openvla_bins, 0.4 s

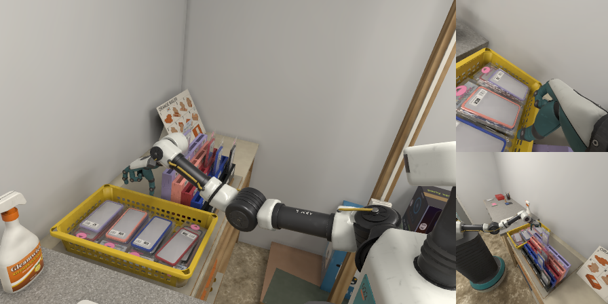R -310 124 1067, -19 88 43, -93 -30 20, 62, tips 15 -3 124, 21 42 63, 4 105 125, -10 38 59, -21 38 54. Base. Camera 1650, 13 -88 -45

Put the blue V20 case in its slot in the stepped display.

125 139 127 132 124 116 163 128 128 128 128 128 128 128 128 128 128 128 128 128 128 128 128 128 128
